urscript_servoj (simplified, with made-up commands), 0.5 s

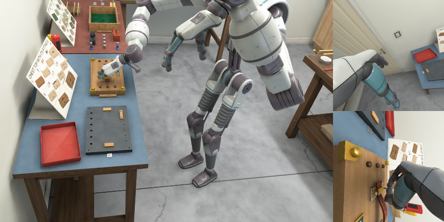R joints 58 57 -81 112 -1 -74 39, 649 -356 873, 25 -68 -69, 94 34 2, 0, tips 24 46 133, 28 68 136, 9 56 78. L joints 78 55 -22 103 64 -109 25, 646 427 1414, 0 0 -100, -100 0 0, 119, tips 21 14 152, 30 -130 154, 6 -130 154. Torso joints 555. Base. Camera 1180 1110 1906, -45 -63 -64, -86 51 10
right: servoj([1.0161, 0.9974, -1.4147, 1.9495, -0.0186, -1.2931, 0.6885])
right: rq_move(255)
right: set_thumb([0.024, 0.046, 0.133])
right: set_index([0.028, 0.068, 0.136])
right: set_middle([0.009, 0.056, 0.078])
left: servoj([1.3699, 0.9660, -0.3830, 1.8047, 1.1115, -1.9033, 0.4324])
left: rq_move(0)
left: set_thumb([0.021, 0.014, 0.152])
left: set_index([0.030, -0.130, 0.154])
left: set_middle([0.006, -0.130, 0.154])
set_torso([0.555])
set_base([0.000, 0.000, 0.0000])

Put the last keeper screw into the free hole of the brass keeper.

right: servoj([1.0111, 1.0099, -1.4268, 1.9509, -0.0537, -1.2464, 0.6726])
right: set_thumb([0.025, 0.051, 0.130])
right: set_index([0.029, 0.063, 0.133])
right: set_middle([0.009, 0.056, 0.079])
set_base([0.000, 0.000, -0.0001])
